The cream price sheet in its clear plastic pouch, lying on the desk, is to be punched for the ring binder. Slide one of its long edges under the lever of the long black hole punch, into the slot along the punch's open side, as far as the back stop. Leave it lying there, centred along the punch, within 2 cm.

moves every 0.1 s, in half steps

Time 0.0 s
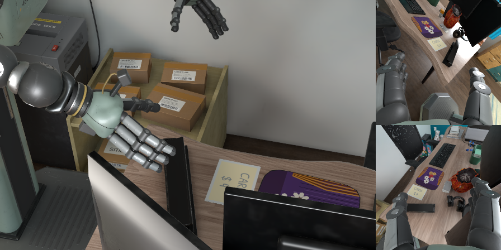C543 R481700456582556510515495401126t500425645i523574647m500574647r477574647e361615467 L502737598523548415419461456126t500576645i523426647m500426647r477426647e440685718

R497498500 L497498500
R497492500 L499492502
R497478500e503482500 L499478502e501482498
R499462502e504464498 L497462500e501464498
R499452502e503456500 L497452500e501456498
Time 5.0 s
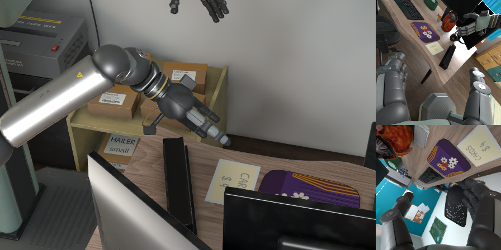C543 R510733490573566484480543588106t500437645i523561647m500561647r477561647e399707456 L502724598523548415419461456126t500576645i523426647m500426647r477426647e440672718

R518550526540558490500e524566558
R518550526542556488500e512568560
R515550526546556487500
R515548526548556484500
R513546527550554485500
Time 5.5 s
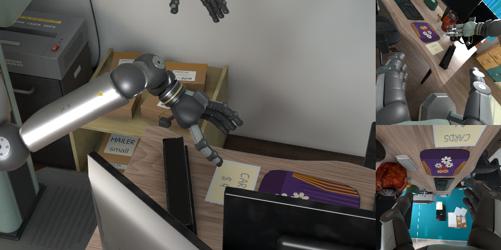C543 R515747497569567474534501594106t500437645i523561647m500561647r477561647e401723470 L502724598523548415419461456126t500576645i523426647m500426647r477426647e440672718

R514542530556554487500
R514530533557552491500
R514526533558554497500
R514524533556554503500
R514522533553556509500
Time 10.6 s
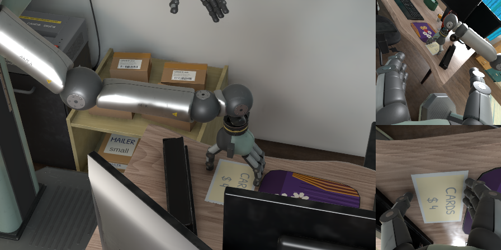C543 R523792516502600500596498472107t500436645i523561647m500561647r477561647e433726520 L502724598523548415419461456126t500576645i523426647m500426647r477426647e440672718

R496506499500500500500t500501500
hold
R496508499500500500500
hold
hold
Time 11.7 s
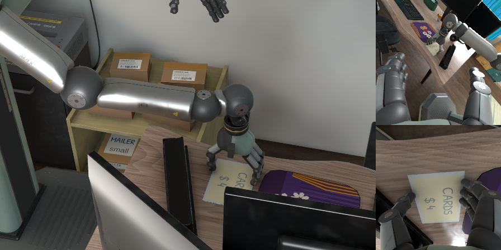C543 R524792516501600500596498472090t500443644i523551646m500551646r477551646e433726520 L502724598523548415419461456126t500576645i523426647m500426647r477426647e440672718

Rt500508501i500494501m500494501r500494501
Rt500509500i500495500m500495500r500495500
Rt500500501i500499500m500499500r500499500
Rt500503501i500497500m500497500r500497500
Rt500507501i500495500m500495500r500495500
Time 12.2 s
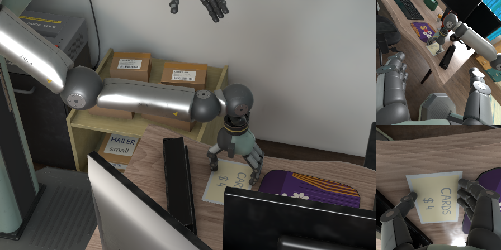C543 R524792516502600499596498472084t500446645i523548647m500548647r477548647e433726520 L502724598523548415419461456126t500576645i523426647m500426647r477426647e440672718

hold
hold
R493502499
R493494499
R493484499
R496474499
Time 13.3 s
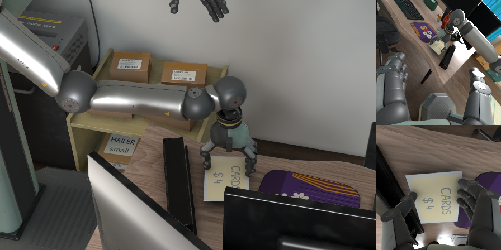C543 R519784513502600500600498497084t500446645i523547647m500547647r477547647e430729521 L502724598523548415419461456126t500576645i523426647m500426647r477426647e440672718

R488502492500482503500
R494500495502492501500
hold
hold
R485506503499500504500
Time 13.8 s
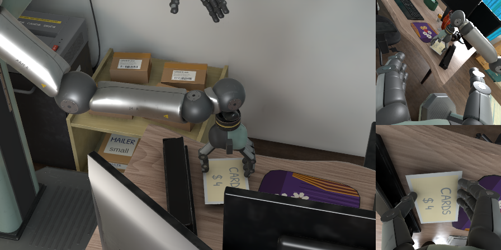C543 R518784513501600500600499503084t500446645i523547647m500547647r477547647e429729520 L502724598523548415419461456126t500576645i523426647m500426647r477426647e440672718

R472512505499500510500
R469516502500500513500
R470516498500500513500
R474514496499500510500
R484510497501500508500
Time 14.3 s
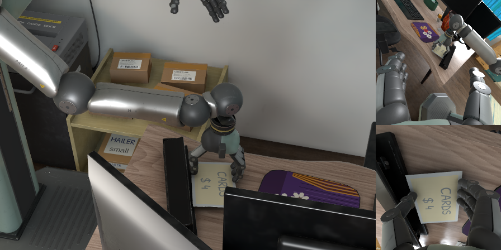C543 R511789513491600500600509503084t500446645i523547647m500547647r477547647e428731521 L502724598523548415419461456126t500576645i523426647m500426647r477426647e440672718

R491506498500500506500
R494502498t500506501
R493500499i500498500m500498500r500498500
R493500499t500504500i500501500m500501500r500501500
R493500499t500500499i500505500m500505500r500505500
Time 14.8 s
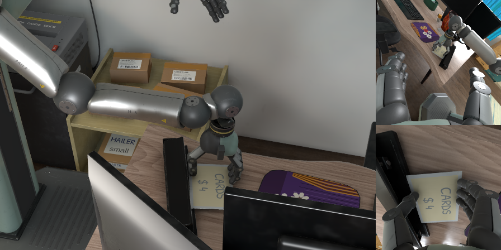C543 R510790513489599500599511503079t500450646i523547647m500547647r477547647e428731521 L502724598523548415419461456126t500576645i523426647m500426647r477426647e440672718

R494498498499500502500
R496498499499500504500i500504500m500504500r500504500
R498498499500500506500t500499500
R501494496500498506500m500501500r500501500
R502492491500496506500t500504500i500499500m500499500r500498500
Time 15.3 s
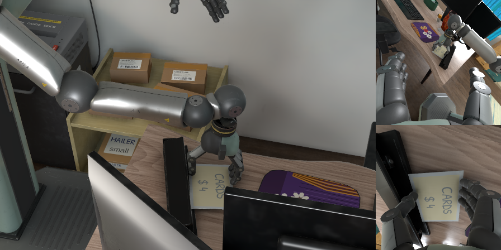C543 R510789513485599499599515504085t500448645i523551647m500551647r477551647e430729521 L502724598523548415419461456126t500576645i523426647m500426647r477426647e440672718

R507492492t500507500i500495500m500495500r500495500
R510494495t500510500i500491500m500491500r500492500
R510496495500496500500t500510500i500489500m500489500r500490500
R507498492500494500500i500489500m500489500r500489500
R504498493t500505500i500488500m500489500r500488500
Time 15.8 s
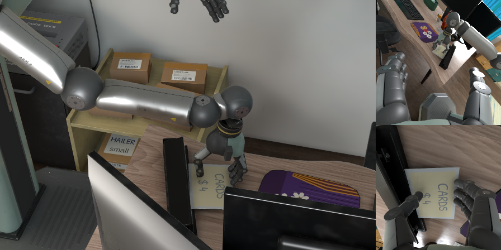C543 R512788511484599499598517507062t500459645i523538647m500538647r477539647e433726519 L502724598523548415419461456126t500576645i523426647m500426647r477426647e440672718

R505498491500496500500t500505500i500489500m500489500r500489500
R504500493t500508500i500495500m500495500r500495500
R505500491t500505500i500496500m500496500r500496500
R507498492t500505500
R507498492t500502500i500499500m500499500r500499500
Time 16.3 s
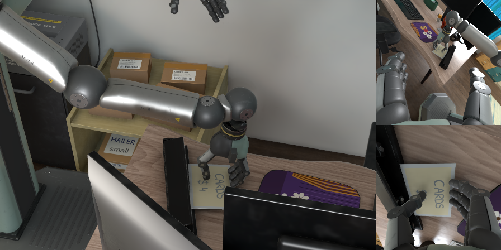C543 R515789509483599498598517509047t500466645i523530647m500530647r477530647e436723517 L502724598523548415419461456126t500576645i523426647m500426647r477426647e440672718

R504500493t500504499i500498499m500498499r500498499
R504500493t500501500i500499500m500499500r500499500
R504502495t500501500
R504502498t500504500i500498500m500498500r500498500
Rt500501500i500501500m500499500r500499500
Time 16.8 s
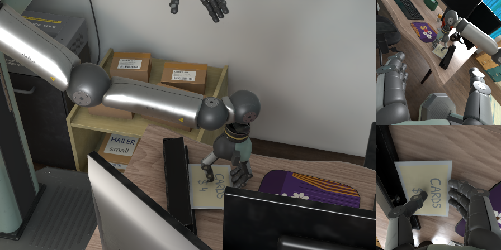C543 R516790508483599498598517509042t500469645i523528647m500528647r477528647e438720516 L502724598523548415419461456126t500576645i523426647m500426647r477426647e440672718

Rt500501500i500501500m500501500r500501500
Ri500501500m500501500r500501500
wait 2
R496502499
R496504499
R490504499
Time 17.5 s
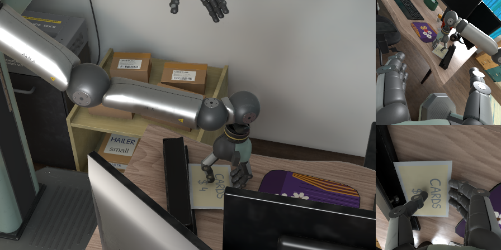C543 R516790508483599498598517509042t500469645i523529647m500529647r477529647e438720516 L502724598523548415419461456126t500576645i523426647m500426647r477426647e440672718

R486500498
R481500497
R480500496
R481500497
R483500498
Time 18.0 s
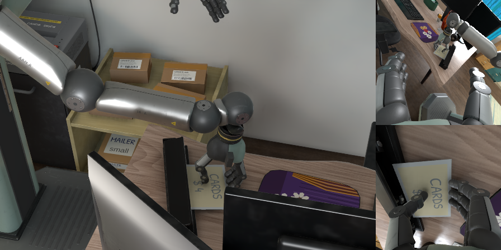C543 R512790508484599498598516509042t500469645i523529647m500529647r477529647e434725517 L502724598523548415419461456126t500576645i523426647m500426647r477426647e440672718

R486500498500500500500
R487500500
R489500498
R489498498
R487498497m500499500r500499500
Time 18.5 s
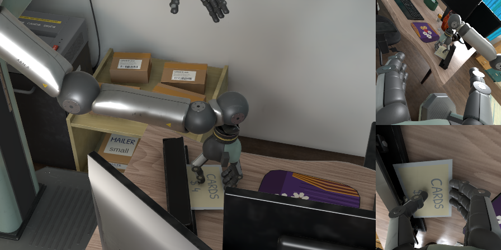C543 R510790508484599498598516509044t500469645i523531647m500531647r477531647e431727518 L502724598523548415419461456126t500576645i523426647m500426647r477426647e440672718

R487496497
R487494497i500497500m500497500r500497500
R489494498m500497500r500497500
R489496498
R489496498r500498499
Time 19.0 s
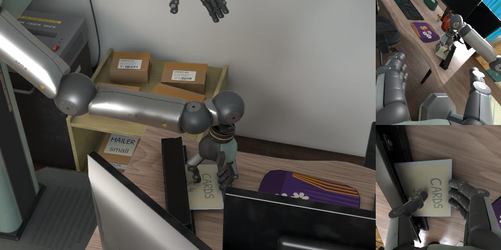C543 R507789507484599498598516509042t500469645i523529647m500529647r477529647e429729519 L502724598523548415419461456126t500576645i523426647m500426647r477426647e440672718

R489496498m500498499
R489496498i500499499
R489496498r500499500
R490496499m500500499r500501500
Rm500501500
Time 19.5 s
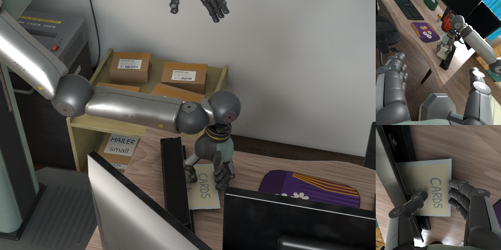C543 R505789507484599498598516509042t500469645i523529646m500529646r477529646e427731520 L502724598523548415419461456126t500576645i523426647m500426647r477426647e440672718

hold
Ri500499500
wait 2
R501498498
R506496500
R510496501
R510494501t500498500i500503500m500502500r500502500
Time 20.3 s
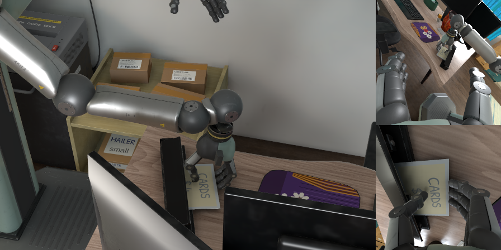C543 R507788507484599498598516509042t500469645i523528646m500529646r477529646e429730519 L502724598523548415419461456126t500576645i523426647m500426647r477426647e440672718

R504486498t500494500i500506500m500506500r500506500
R497474497501500498500t500491500i500510500m500509500r500509500
R503452500501500496500t500489500i500511500m500511500r500511500
R513430500499500492500t500488500i500512500m500511500r500512500
R516420500499500486500t500489500i500511500m500511500r500511500
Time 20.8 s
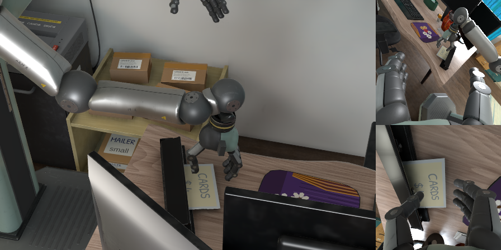C543 R509778507487599498599513509064t500458645i523541646m500541646r477541646e430729522 L502724598523548415419461456126t500576645i523426647m500426647r477426647e440672718

R513422500500500482500e505498525
R508430499500500476500e498504527
R506438500499500473500
R503450500498500472500
R502460501496500470500
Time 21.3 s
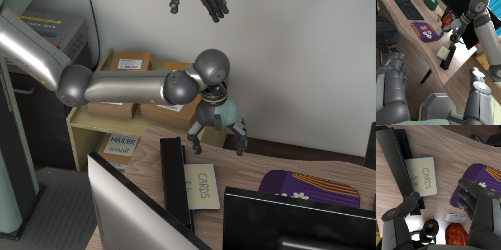C543 R512760508510599498599490509079t500451645i523548646m500548646r477548646e427732529 L502724598523548415419461456126t500576645i523426647m500426647r477426647e440672718

R498468499496500470500
R498474499498500469500
R498482499498500472500
R497486500498500475500
R496490499498500480500
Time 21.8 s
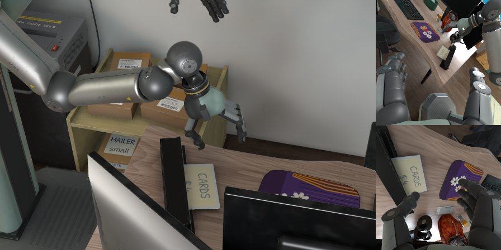C543 R513754508536593495593465509079t500451645i523548646m500548646r477548646e418738531 L502724598523548415419461456126t500576645i523426647m500426647r477426647e440672718

R496496499499500486500
R497498497
hold
hold
hold
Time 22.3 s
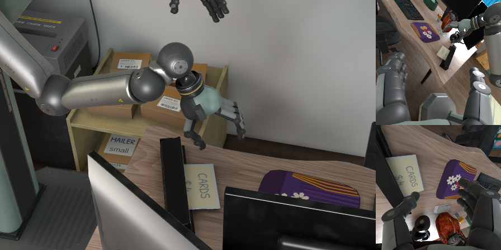C543 R513753508542591494591459510079t500451645i523548646m500548646r477548646e415740531 L502724598523548415419461456126t500576645i523426647m500426647r477426647e440672718

hold
hold
hold
hold
hold
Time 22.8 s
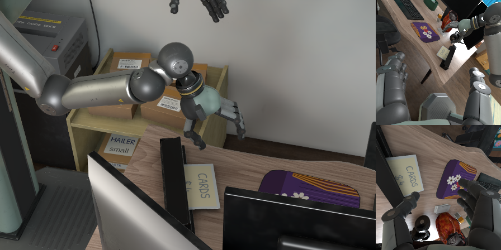C543 R513753508542591494591459510079t500451645i523548646m500548646r477548646e415740531 L502724598523548415419461456126t500576645i523426647m500426647r477426647e440672718

done
